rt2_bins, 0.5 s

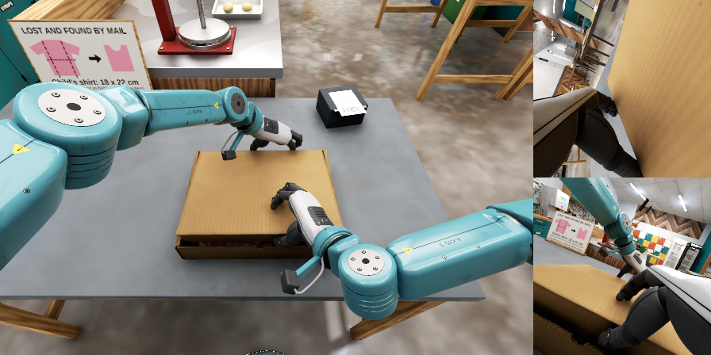R 397 -22 100, 30 46 -84, 94 2 35, 60, tips 15 6 125, 21 73 125, 5 88 125. L 637 -20 50, 37 2 -93, -5 100 0, 93, tips 17 7 123, 21 -96 126, 4 -106 125. Base. Head 0 52. Camera 142 0 559, 62 0 -79, 0 -100 0

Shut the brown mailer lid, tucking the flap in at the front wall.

0 128 128 128 128 128 128 122 127 117 128 128 134 128 128 131 128 128 128 128 128 128 128 6 128 128 128 128 129 128 128 128 128 128 128 128 128 128
